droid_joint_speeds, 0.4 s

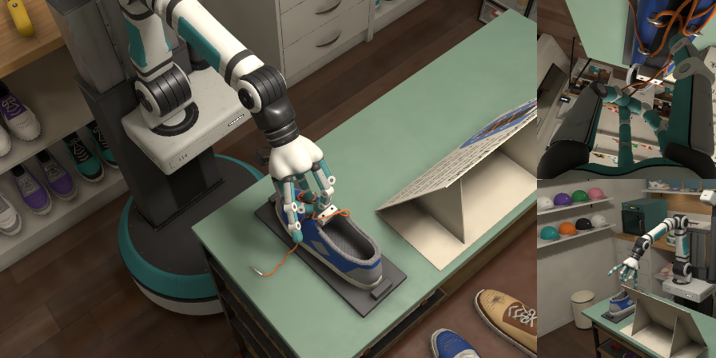R joints 0 -2 104 -9 38 -42, 654 -22 178, 65 -10 -76, 54 76 37, 0, tips 0 -6 135, 89 -29 145, 4 4 136, -7 5 134, -89 -29 145. Torso joints 455. Base. Camera 1087 -420 1114, -48 33 -81, 66 75 -8

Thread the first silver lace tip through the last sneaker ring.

[-0.08, 0.01, 0.01, -0.36, 0.02, 0.52, 1.00, 0.000, 0.000, 0.000, 0.000, 0.000, 0.000, 0.000, 0.000, 0.000, 0.000, 0.000, 0.000, 0.000, 0.000, 0.000, 0.000, 0.000, 0.000, 0.000]
